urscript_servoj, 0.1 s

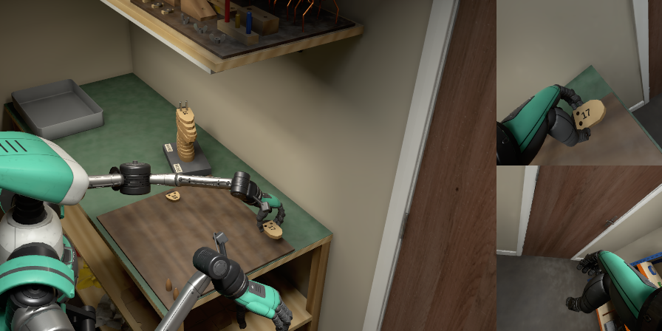R joints 81 69 -40 106 -114 96 -142, 524 -362 277, 1 0 -100, 98 -21 1, 61, tips 15 9 124, 21 85 126, 4 85 125, -12 86 122, -28 88 109. L joints 80 23 -63 59 35 -73 53, 725 188 66, 2 1 -100, -94 -34 -2, 44, tips 15 -16 124, 24 -75 125, 6 -75 125, -10 -41 57, -22 -41 52. Torso joints 226. Base. Camera 246 -1153 1248, 24 80 -56, 96 -26 3
servoj([1.4122, 1.1990, -0.6990, 1.8427, -1.9848, 1.6686, -2.4787]) # right
rq_move(92) # right
set_thumb([0.015, 0.009, 0.124]) # right
set_index([0.021, 0.085, 0.126]) # right
set_middle([0.004, 0.085, 0.125]) # right
set_ring([-0.012, 0.086, 0.122]) # right
set_little([-0.028, 0.088, 0.109]) # right
servoj([1.3990, 0.3967, -1.0966, 1.0335, 0.6147, -1.2774, 0.9287]) # left
rq_move(138) # left
set_thumb([0.015, -0.016, 0.124]) # left
set_index([0.024, -0.075, 0.125]) # left
set_middle([0.006, -0.075, 0.125]) # left
set_ring([-0.010, -0.041, 0.057]) # left
set_little([-0.022, -0.041, 0.052]) # left
set_torso([0.226])
set_base([0.000, 0.000, 0.0000])

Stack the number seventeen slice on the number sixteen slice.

servoj([1.4130, 1.1986, -0.6990, 1.8444, -1.9851, 1.6699, -2.4773]) # right
rq_move(90) # right
set_thumb([0.015, 0.008, 0.124]) # right
servoj([1.3997, 0.4539, -1.0764, 1.1017, 0.6368, -1.3058, 0.9057]) # left
rq_move(176) # left
set_thumb([0.016, -0.037, 0.120]) # left
set_index([0.023, -0.065, 0.123]) # left
set_middle([0.006, -0.065, 0.122]) # left
set_little([-0.021, -0.041, 0.052]) # left
set_base([0.000, 0.000, -0.0003])
